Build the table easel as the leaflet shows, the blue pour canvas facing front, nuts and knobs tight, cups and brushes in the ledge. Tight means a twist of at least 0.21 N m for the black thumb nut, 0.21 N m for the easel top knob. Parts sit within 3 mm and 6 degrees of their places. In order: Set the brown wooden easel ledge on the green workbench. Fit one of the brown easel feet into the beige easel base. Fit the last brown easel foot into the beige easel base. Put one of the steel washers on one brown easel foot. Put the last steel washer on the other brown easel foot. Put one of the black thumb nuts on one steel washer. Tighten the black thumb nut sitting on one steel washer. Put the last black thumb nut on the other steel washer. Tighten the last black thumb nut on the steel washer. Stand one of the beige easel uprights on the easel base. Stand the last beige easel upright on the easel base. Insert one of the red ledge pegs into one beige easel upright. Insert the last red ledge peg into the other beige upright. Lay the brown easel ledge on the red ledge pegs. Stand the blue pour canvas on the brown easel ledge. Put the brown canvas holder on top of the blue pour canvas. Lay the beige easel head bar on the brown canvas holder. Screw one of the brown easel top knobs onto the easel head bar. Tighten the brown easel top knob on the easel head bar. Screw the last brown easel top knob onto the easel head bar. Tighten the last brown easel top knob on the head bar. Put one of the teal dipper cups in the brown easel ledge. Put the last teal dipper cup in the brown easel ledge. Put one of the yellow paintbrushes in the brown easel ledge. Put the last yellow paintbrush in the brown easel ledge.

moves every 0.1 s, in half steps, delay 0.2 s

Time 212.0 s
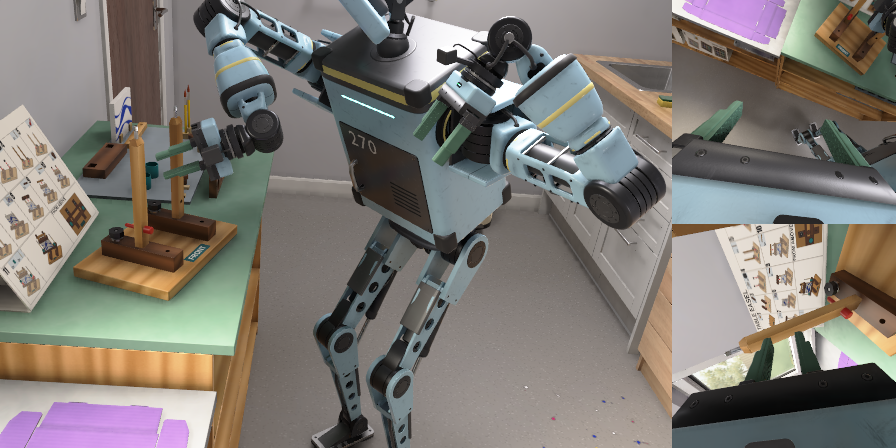C527 R426631561409535477536593500031e444568630 L549598520451587491484501599110e627602501

R494424520464506487500
R489434526464506487500
R485448538466508485500
R479460548468510483500
R473472557468510483500
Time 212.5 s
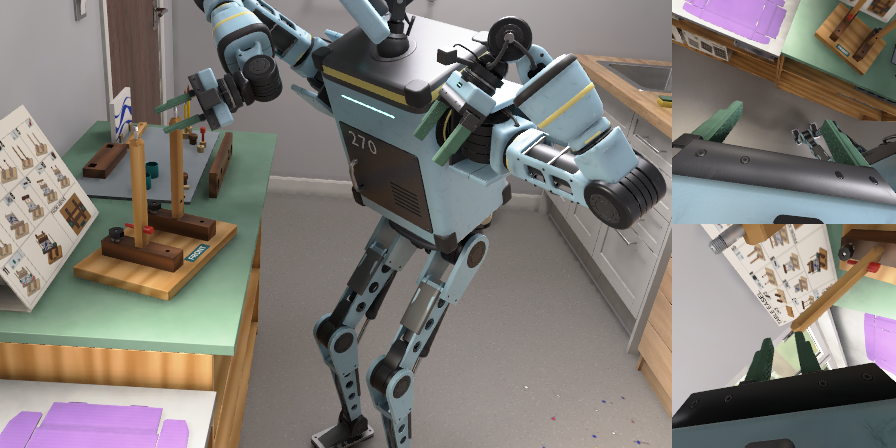C527 R425610566413539470548582469031e441560648 L549598520451587491484501599110e628602501

R469484563468510483500
R463494571470510483500e470544601
R462498577470510481500e470562607
R460502581468510481500
R460502579468510483500
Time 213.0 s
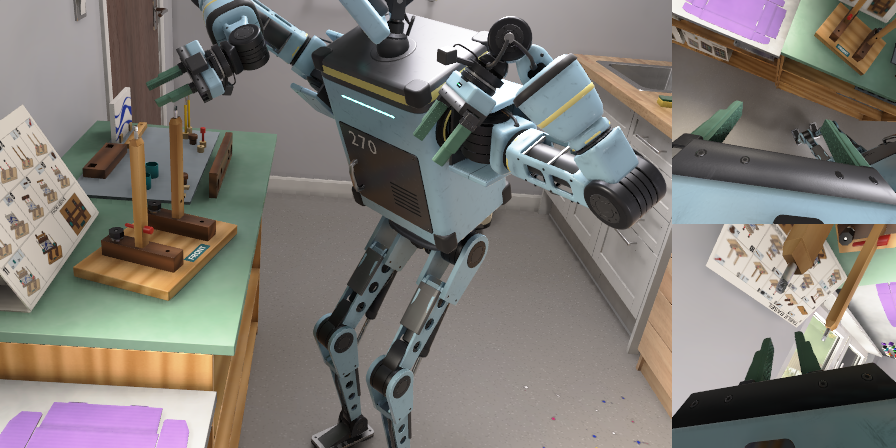C527 R417602581417544465556560443031e434565672 L549598520451587491484501599110e628602501

R460502579468510481500
R460500579470512481500
R460502581470512479500
R460504577472512479500
R460502579472514477500
